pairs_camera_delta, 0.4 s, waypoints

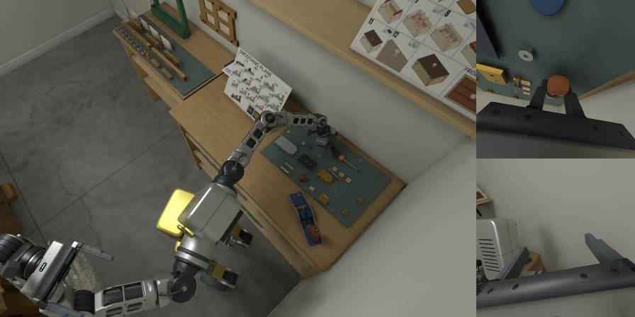R -321 281 601, 93 36 1, -31 82 -48, 110. L 499 -39 1427, 50 70 50, 66 -69 31, 32. Base. Camera 1321, -7 -46 -88

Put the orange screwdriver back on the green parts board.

R: position x=+0 y=+0 z=+0 | L: position x=-1 y=+1 z=+4 rotation rx=+0.5 ry=-0.4 rz=+0.1 grip=-31 | base forward=+0 left=+0 turn_left=+0.0
